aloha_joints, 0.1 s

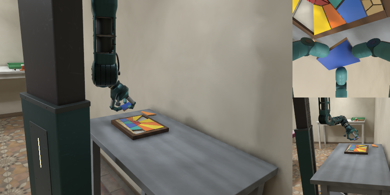R joints -55 -11 101 -48 -98 -36, 350 157 888, 53 15 -83, -19 98 5, 38, tips 0 -28 136, 23 13 136, -24 14 137. Torso joints 823. Base. Camera -434 -632 1230, 75 62 -25, 64 -76 4
[-0.965, -0.184, 1.769, -0.830, -1.704, -0.634, 0.26, 0.000, -0.028, 0.136, 0.023, 0.013, 0.136, -0.024, 0.014, 0.137, 0.823, 0.000, 0.000, 0.000]

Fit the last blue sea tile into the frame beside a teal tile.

[-0.825, -0.288, 1.885, -0.800, -1.702, -0.732, 0.16, 0.000, -0.026, 0.135, 0.020, 0.011, 0.135, -0.020, 0.011, 0.134, 0.823, 0.000, 0.000, 0.000]
